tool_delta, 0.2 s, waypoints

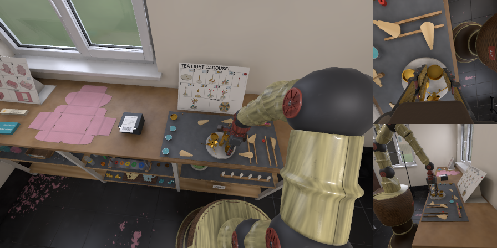R 234 805 396, 0 100 1, -28 1 -96, 44. Base. Camera 865, 0 82 57, 100 0 0

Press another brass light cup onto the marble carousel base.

R500500501500500500491 B500500500
